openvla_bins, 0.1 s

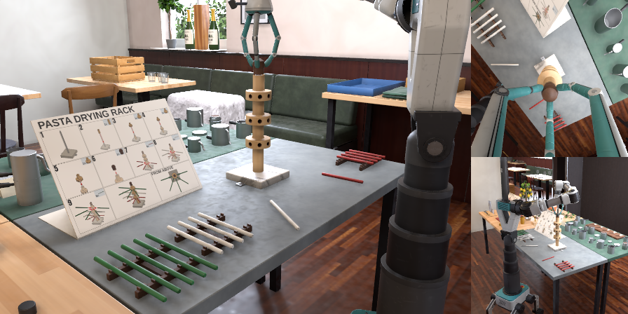R 70 -283 1272, 1 96 29, 22 -28 93, 32, tips 0 -22 199, 20 12 199, -19 12 199. Base. Camera 470, -1 -96 -29

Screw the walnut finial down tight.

128 128 128 128 169 140 25 128 128 128 128 128 128 128 128 128 128 128 128
